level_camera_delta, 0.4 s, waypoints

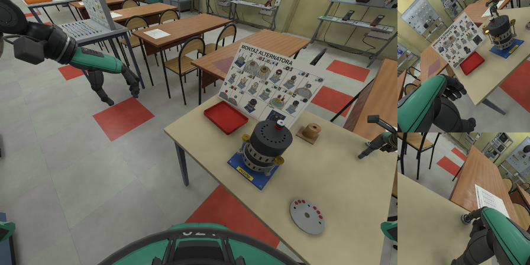R 730 528 332, 1 100 1, 82 -1 57, 72, tips 15 -12 123, 15 107 123, 6 43 75, -10 40 66, -21 39 60. L -217 255 334, 0 100 0, -83 0 -56, 52, tips 15 -14 124, 21 -80 125, 4 -80 125, -12 -81 122, -27 -82 109. Base. Head 0 48. Camera 1366, 0 78 63, 100 0 0

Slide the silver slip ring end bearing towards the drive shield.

R493503495499500501499t500500500i501498501m500500500r499500500l501500500 L501500501t499500500i500500500m500500500r500500500l500500500 B500500500
